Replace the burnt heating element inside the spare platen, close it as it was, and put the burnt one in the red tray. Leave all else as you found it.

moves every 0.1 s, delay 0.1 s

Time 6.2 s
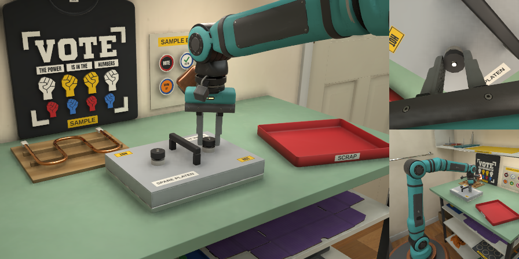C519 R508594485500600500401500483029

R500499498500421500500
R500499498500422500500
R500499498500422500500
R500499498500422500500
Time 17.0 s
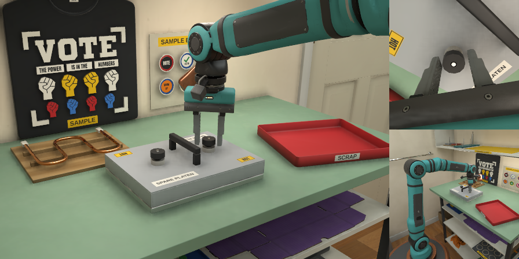C519 R508593485500600499404500529041

R501498499500575500500
R500499499500574500500
R500499500500574500500
R500499500500574499500
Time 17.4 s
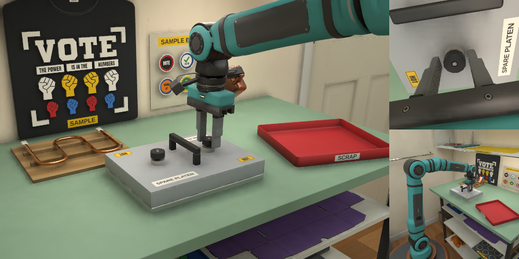C519 R508593485499600500453500588041

R501499499500574499500
R501499499499571500500
R501499499500553500500
hold
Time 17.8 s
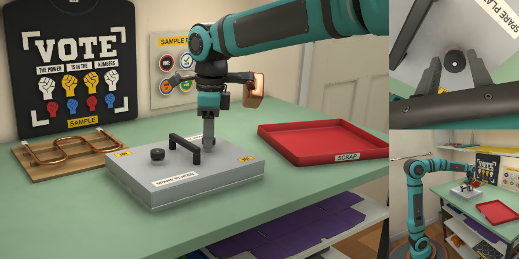C519 R508593485500600500526500597041

hold
R500499499500500500460
R500499499500479500500
R500499499499457500500
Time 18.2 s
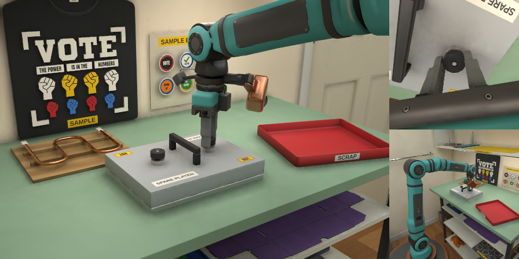C519 R508593485500600500532500595029

R500499499499439500500
R501499499500429500500
R501499499500426500500
R500499499500426500500
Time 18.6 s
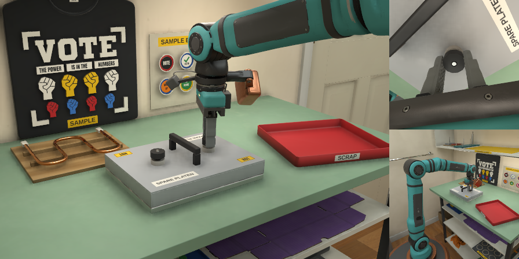C519 R508593485500600500466500594029

R500499499500426500500
R500499499500426500500
R500499499500425500500
R500499499500425500500
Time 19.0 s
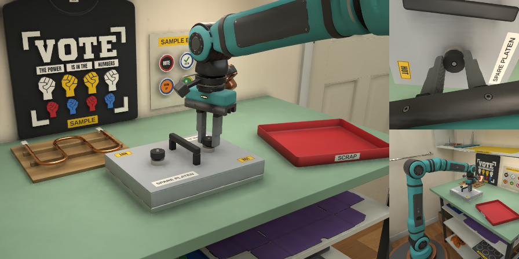C519 R508593485500600500410500543029

R500499499500426500500
R500499499500426500500
R500499499500426500500
R500499499500426500500
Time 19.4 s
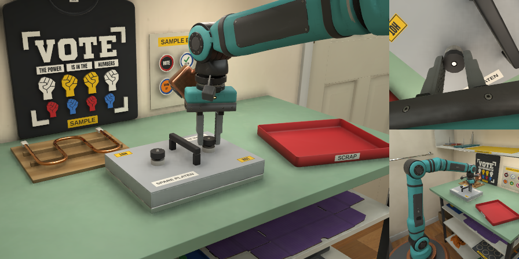C519 R508593485500600500406500467029

R500499499500425500500
R500499499500425500500
R500499499500425500500
R500499499500426500500
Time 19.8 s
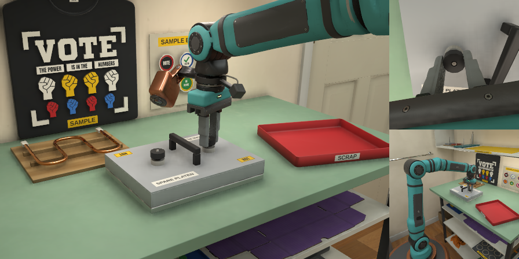C519 R508593485500600500457500410029

R500499499500426500500
R500499499500426500500
R500499499500426501500
R500499499500426501500
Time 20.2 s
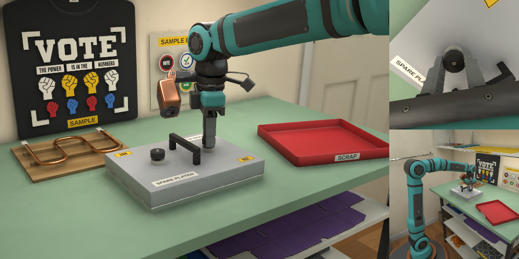C519 R508593485500600500533500406029

R500499499500425501500
R500499499500425501500
R500499499500425501500
R500499499500426501500
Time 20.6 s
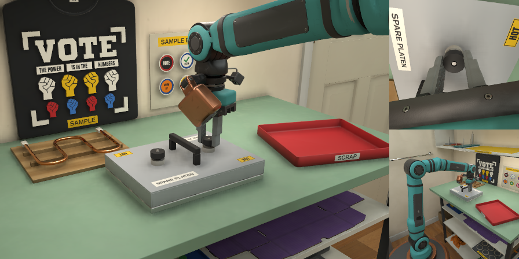C519 R508593485500600500590500457029

R500499499500426501500
R500499499500429501500
R500499499500447500500
hold
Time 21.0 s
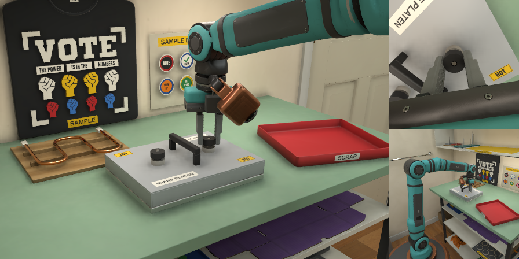C519 R508593485500600500596500530029

hold
hold
hold
hold
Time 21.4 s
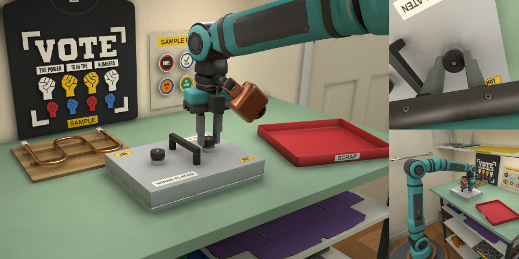C519 R508593485500600500592500540029

R500499499500522501512
R500499499500544501500
R500499499500563501500
R501499499500571500500
R501499499500573500500
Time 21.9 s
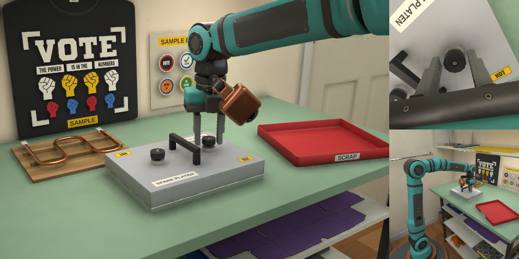C519 R508593485500600500600500499041

R501499499500574500500
R501498499500574501500
R501498500500574501500
R501498500500574501500
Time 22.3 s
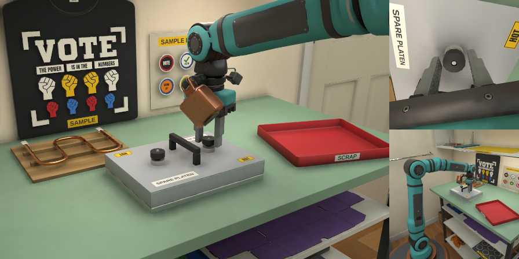C519 R508593485500600500570500429041

R501499500500574501500
R500499499500574500500
R500499499500574500500
R500499499500575500500
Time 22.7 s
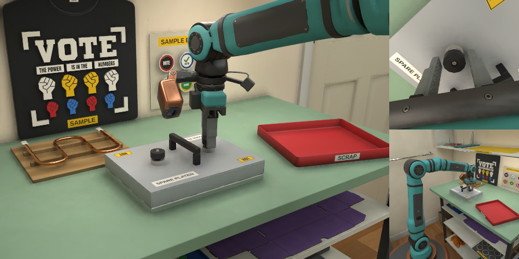C519 R508593485500600500500500400041

R501499499500575500500
R501499499500575500500
R501499499501574500500
R500499499501574500500
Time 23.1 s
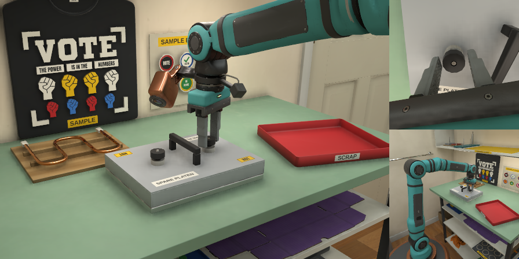C519 R508593485500600499429500430041

R500499499501574500500
R501498499500574500500
R501498499500574500500
R501498500500574500500
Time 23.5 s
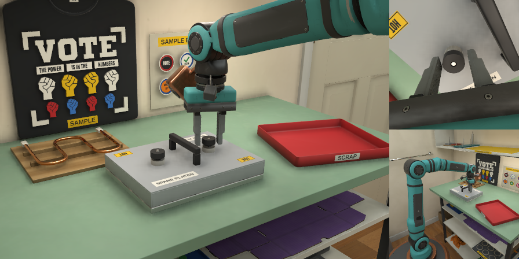C519 R508593485500600500400500500041

R500499500500574500500
R500499500500575500500
R500499499500575500500
R501499499500575499500
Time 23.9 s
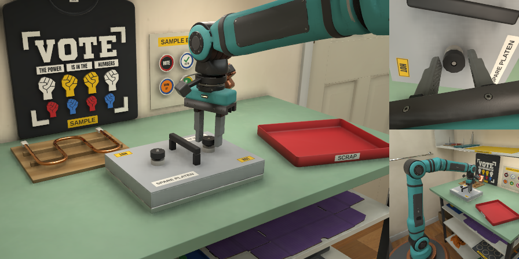C519 R508593485499600500430500571041

R501499499500574499500
R501499499500574499500
R500499499500570500500
R500499499500552500500
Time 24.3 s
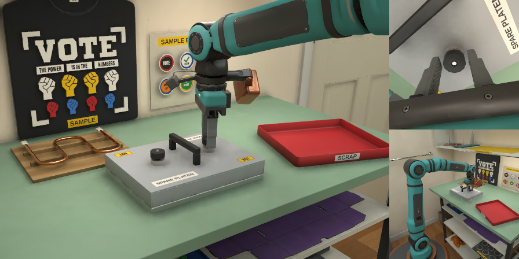C519 R508593485500600500501500600041

R501499499500531500500
R501499500
R501499500500501500460
R501499500500479500500
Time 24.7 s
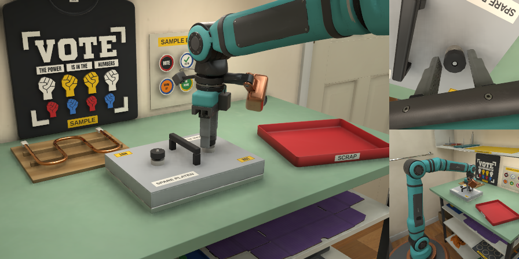C519 R508593485500600500536500593041

R500499499500457500500
R500499499500439500500
R500499499500430500500
R500499499500427500500
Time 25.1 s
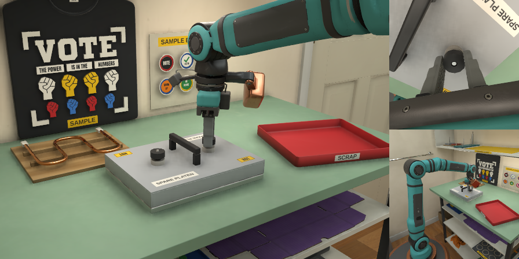C519 R508593485500600500495500600029

R501499499500426500500
R501499499500426500500
R501499499500425500500
R500499499500425500500
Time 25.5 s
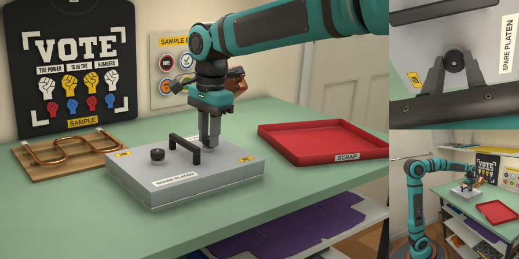C519 R508593485500600500426500568029

R500499499500425500500
R500499499500426500500
R500499499500426500500
R500499499500426500500
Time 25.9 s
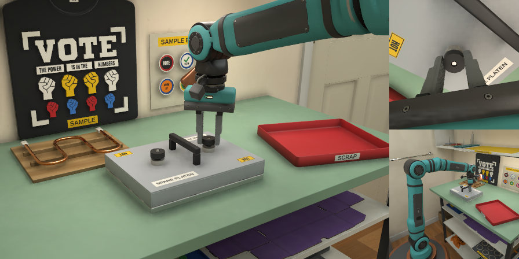C519 R508593485500600500400500495029

R500499499500426500500
R500499499500425500500
R500499499500425500500
R500499499500425500500
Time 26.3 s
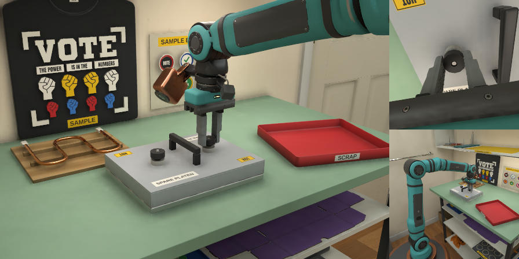C519 R508593485500600500433500426029

R500499499500426500500
R500499499500426500500
R500499499500426500500
R500499499500426500500
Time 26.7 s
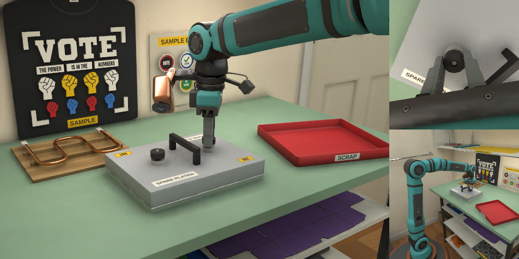C519 R508593485500600500505500400029

R500499499500426500500
R500499499500425500500
R500499499500425500500
R500499499500425500500
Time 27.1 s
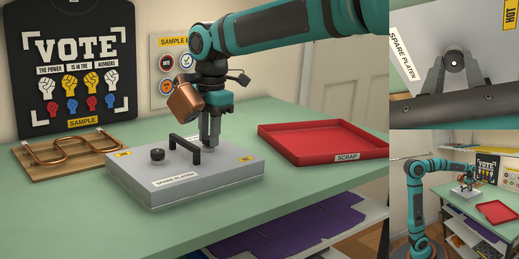C519 R508593485500600500574500433029

R500499499500426500500
R500499499500426500500
R500499499500429500500
R500499499500447500500
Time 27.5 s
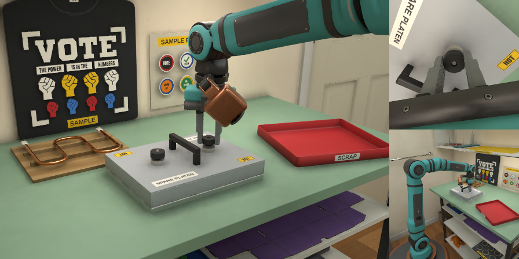C519 R508593485500600500600500504029

hold
R500499499500487500500
hold
hold
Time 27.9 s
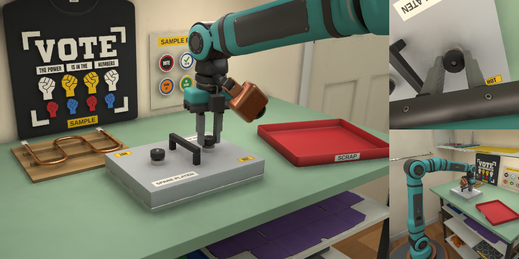C519 R508593485500600500592500540029

hold
R500499499500522500512
R500499499500544500500
R500499499500563500500
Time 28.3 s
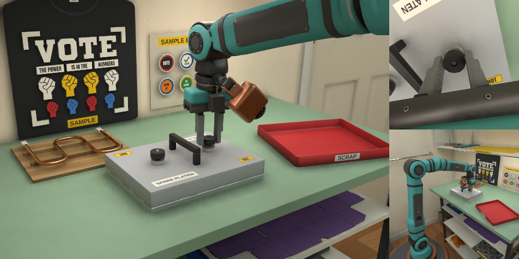C519 R508593485500600500597500526041

R501498499500571500500
R501498499500573500500
R501498499500574501500
R501499499500574501500
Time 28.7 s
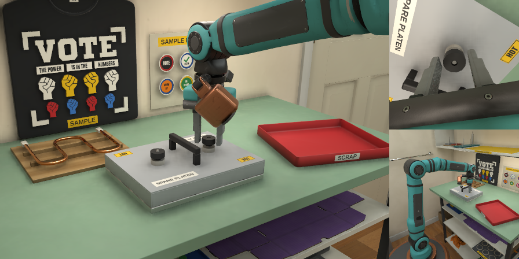C519 R508593485500600500588500452041

R501499500500574501500
R501499500500574500500
R501499500500574500500
R501499499500575500500
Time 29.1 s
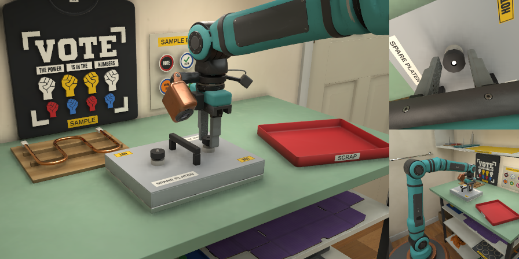C519 R508593485500600500529500404041

R501499499500575501500
R500499499500575501500
R500499499500574500500
R500499499500574500500
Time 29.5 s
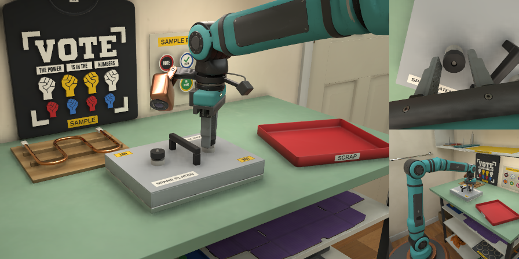C519 R508593485500600499452499412041

R501499499500574500500
R501498499501574500500
R501498499501574500500
R500498499500574499500
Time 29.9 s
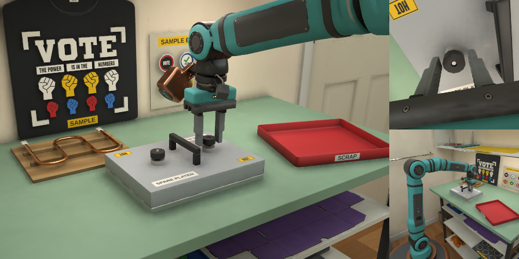C519 R508593485500600500404500471041

R500499499500574500500
R500499500500574500500
R501499500500575500500
R501499500500575500500
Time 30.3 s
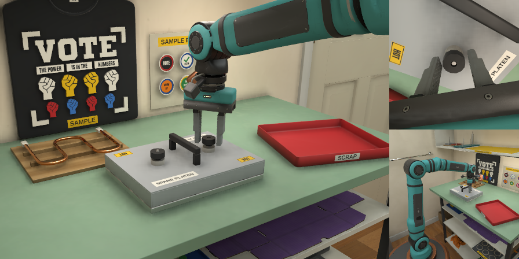C519 R508593485499600500412500547041

R501499499500575499500
R500499499500574499500
R500499499500574499500
R500499499500574500500
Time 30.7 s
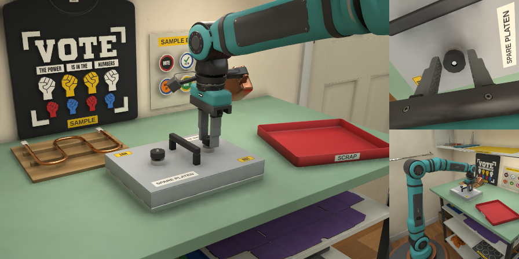C519 R508593485500600500472500596041

R501499499500571500500
R501499499500553500500
hold
hold
